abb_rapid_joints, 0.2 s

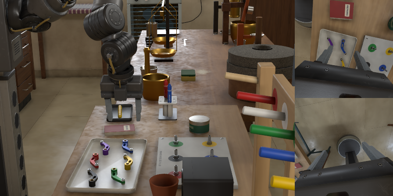R joints 141 -9 -131 102 -32 41 -157, 457 14 231, 0 0 -100, 0 -100 0, 110. L joints -44 132 10 97 -59 31 116, 414 554 106, -24 2 -97, 9 100 0, 68. Torso joints 668. Camera 1705 610 572, -95 1 -31, 1 100 -2
T_ROB_R: MoveAbsJ [140.9,-8.8,-130.6,101.5,-32.0,40.7,-156.8], vmax, fine, tool0;
T_ROB_R: g_MoveTo 110.0;
T_ROB_L: MoveAbsJ [-44.3,131.6,10.5,96.6,-59.2,30.6,115.5], vmax, fine, tool0;
T_ROB_L: g_MoveTo 67.9;
Set_torso [667.6];

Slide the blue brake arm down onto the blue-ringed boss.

T_ROB_R: MoveAbsJ [141.2,-8.7,-130.6,101.4,-32.0,41.2,-156.9], vmax, fine, tool0;
T_ROB_L: MoveAbsJ [-43.7,131.7,10.4,96.7,-59.6,30.9,115.4], vmax, fine, tool0;
Set_torso [642.8];
